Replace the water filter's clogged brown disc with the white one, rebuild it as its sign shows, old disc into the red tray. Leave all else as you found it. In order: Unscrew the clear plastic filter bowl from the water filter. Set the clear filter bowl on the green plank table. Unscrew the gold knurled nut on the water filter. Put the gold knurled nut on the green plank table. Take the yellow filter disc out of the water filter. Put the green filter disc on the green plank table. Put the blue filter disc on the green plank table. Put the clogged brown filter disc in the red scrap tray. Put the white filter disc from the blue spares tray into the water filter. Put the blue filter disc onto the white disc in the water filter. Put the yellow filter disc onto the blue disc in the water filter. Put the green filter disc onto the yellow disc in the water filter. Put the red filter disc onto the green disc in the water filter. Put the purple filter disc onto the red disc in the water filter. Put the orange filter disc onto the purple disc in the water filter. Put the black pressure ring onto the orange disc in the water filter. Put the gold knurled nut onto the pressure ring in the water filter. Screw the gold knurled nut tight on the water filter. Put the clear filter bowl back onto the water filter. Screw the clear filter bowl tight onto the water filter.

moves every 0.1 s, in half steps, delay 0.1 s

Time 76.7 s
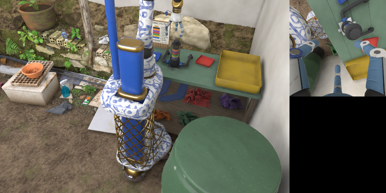C541 R553680628500600500600500495088t500443647i543525647m457525647e504593568

R512524527500612500500t500508500i490494500m509495500
R512524527501612498500t500508500i496497500m505497500
R510524527501612498500t500509500i496498500m504498500
R511524525503612499500t500507500i499499500m501499500
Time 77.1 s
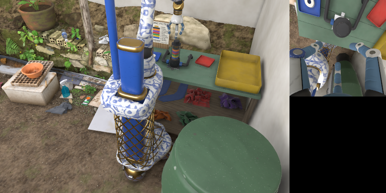C541 R555684633500600500570500429071t500452647i536520647m465521647e507594576

R512524527503612499500t500510498i485492496m514491496
R510524527501612498500t500502500i499500500m501499500
R511524525501610498500t500505499i495498499m504497499
R511524525501606498500t500501500i506503501m494504501
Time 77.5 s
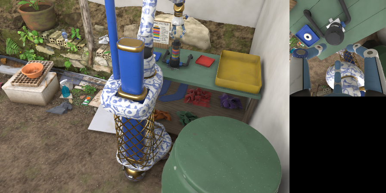C541 R558690639500600500494500400055t500460646i529517646m471516646e509596583

R506518519500582500500t500502500e497508533
R504510512502552501500
R503508510502540501500e485508526
R504510508500538500500i501501500e465514547
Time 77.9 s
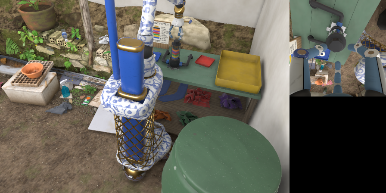C541 R559693643500600500442500418060t500461646i533519646m467519646e508597590

R501508511500534500500e451518557
R500502506501520498500e466514537
hold
hold
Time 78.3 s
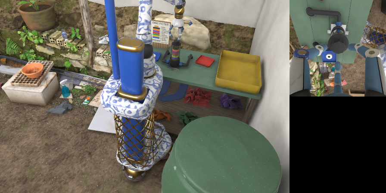C541 R559695644500600500427500431061t500461646i534519646m467519646e501600598

hold
R500512500
R501524498e495508520
R501528498e494512525
